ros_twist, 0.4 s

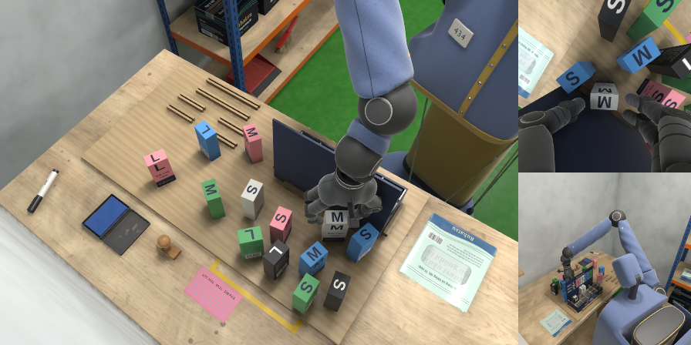R 663 88 1050, -4 -5 -100, 79 -62 0, 65, tips 0 -45 177, 15 43 178, -15 43 178. Base. Camera 1016 327 1916, -28 -43 -86, -80 60 -5

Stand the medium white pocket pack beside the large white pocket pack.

twist: {linear: {x: 0.000, y: 0.001, z: -0.056}, angular: {x: 0.00, y: 0.03, z: 0.01}}
gripper: {position: 0.050}
thumb: {thumb_x: 0.000, thumb_y: 0.016, thumb_z: 0.000}
index: {index_x: 0.000, index_y: -0.016, index_z: 0.000}
middle: {middle_x: 0.000, middle_y: -0.016, middle_z: 0.000}
cmd_vel: {linear: {x: 0.000, y: 0.000}, angular: {z: 0.000}}
